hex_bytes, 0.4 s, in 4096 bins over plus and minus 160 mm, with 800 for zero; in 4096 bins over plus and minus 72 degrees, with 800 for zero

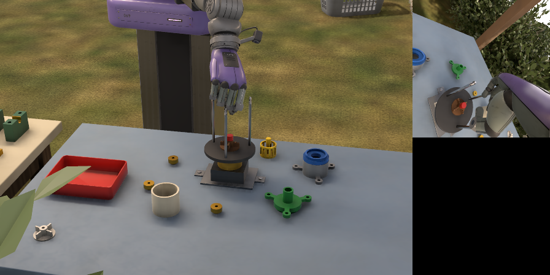R 35 595 1232, -21 98 -3, 26 3 -96, 9, tips 17 28 103, 18 66 104, 7 36 86, -8 31 77, -18 32 70. Base. Camera 1561, -1 47 88, 100 2 0

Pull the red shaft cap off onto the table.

84F808966800800800E5480080080C80181780E800800800800800800800800800800800800
